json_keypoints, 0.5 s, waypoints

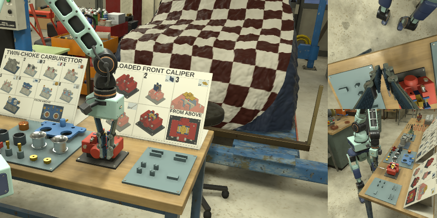R 394 -37 101, 0 -1 -100, -56 83 -1, 9. Base. Camera -87 -872 627, 60 71 -37, 78 -63 4
{"arm": {"points": [393.8, -35.6, 221.1, 401.9, -48.7, 101.2, 385.7, -24.4, 101.0]}, "base": [0.0, 0.0, 0.000]}

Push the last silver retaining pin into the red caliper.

{"arm": {"points": [361.7, 14.0, 214.9, 366.4, 5.4, 94.9, 355.2, 22.0, 95.0]}}
